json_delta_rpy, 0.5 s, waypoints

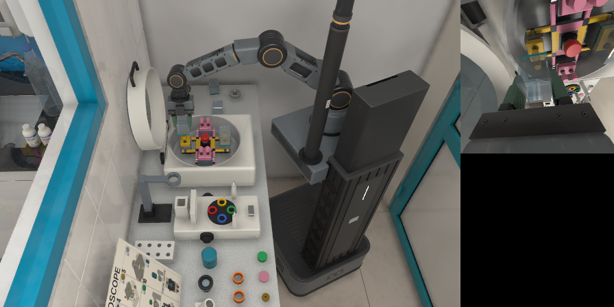R 257 546 212, -19 8 -98, -40 -92 0, 44. Base. Camera -785 834 1228, 60 -28 -75, -43 -90 0

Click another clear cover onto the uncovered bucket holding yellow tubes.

{"arm": {"position": {"x": -3.1, "y": -0.2, "z": -12.9}, "rotation": {"roll": -0.6, "pitch": -1.1, "yaw": -0.7}, "grip": 0.36}, "base": {"forward": 0.1, "left": 0.0, "turn_left": 0.0}}
